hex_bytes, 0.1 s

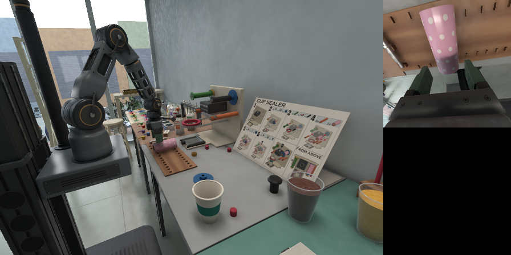R -214 358 927, 0 100 0, 43 0 -90, 70. Base. Camera 452, -2 32 95, 100 7 0

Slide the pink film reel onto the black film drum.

8027FC86F800800800426800800800
